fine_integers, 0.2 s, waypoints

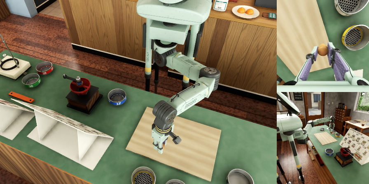R 777 131 911, 0 0 -100, 92 -40 0, 28. Base. Camera 1274 216 1812, -63 -24 -74, -33 94 -2
77673,13055,91116,26231,17265,40,2830,0,0,0

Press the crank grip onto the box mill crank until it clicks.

76102,8585,94816,26245,17267,7,1745,-19,3,0
